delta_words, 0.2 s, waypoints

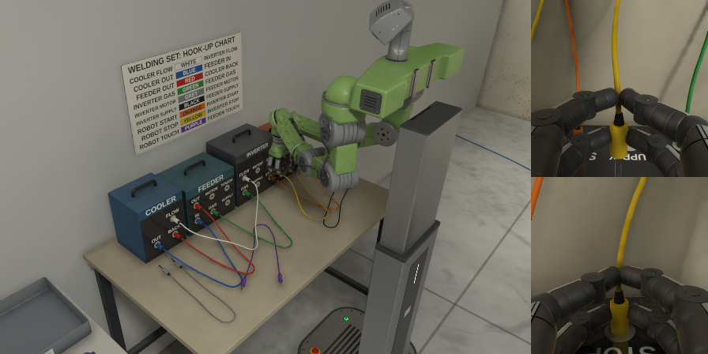R 129 1162 1909, 0 100 0, -67 0 -74, 0, tips 19 -5 145, 18 6 146, -18 13 146, -18 -13 145. L 66 1066 1732, 0 100 0, -67 0 -74, 0, tips 18 7 147, 18 -8 147, -18 -13 146, -18 12 145. Base. Camera 1227, 0 53 85, 100 -1 0

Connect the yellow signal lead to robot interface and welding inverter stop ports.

R away 1 tipaway 0 open 42t500474502i500525500m500519501r500482501 L right 0 tipaway 0t500471480i500540471m500538476r500463477 B500500500
